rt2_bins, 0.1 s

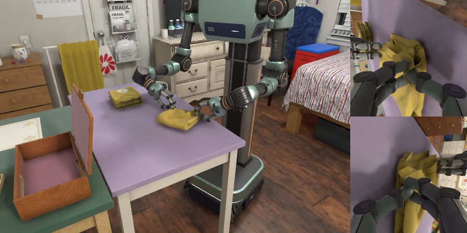R 420 -91 40, -10 82 -56, -7 56 83, 0, tips 0 -3 142, 12 2 144, -12 6 145. L 401 60 40, 10 -83 -55, -6 55 -83, 0, tips 0 5 142, 12 -7 145, -12 -6 144. Base. Camera 1228 676 563, -65 -60 -46, -67 74 -3

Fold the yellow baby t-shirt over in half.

0 128 128 129 128 128 128 255 128 119 131 128 136 130 128 135 130 127 128 130 128 128 128 255 128 137 133 128 120 131 128 121 131 128 128 128
